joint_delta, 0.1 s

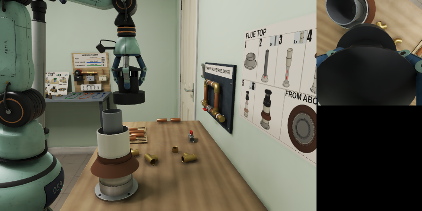R joints -1 -10 106 0 75 -89, 343 9 343, 0 1 -100, -1 100 1, 63, tips 0 -46 146, 31 19 146, -31 18 146. Torso joints 274. Base. Camera 433 -725 429, 1 98 -22, 100 -2 -1

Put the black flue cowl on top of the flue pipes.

R572471525505508428485t500503500i476494492m524496492 B500500500
